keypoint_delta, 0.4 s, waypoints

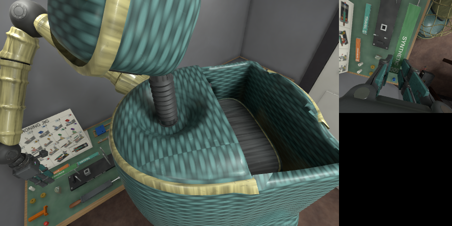R -648 699 337, 1 100 1, 53 0 -85, 24. Base. Camera 954, -8 71 70, 99 11 0

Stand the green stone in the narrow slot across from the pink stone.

R514456503506499494498499508 B500500500
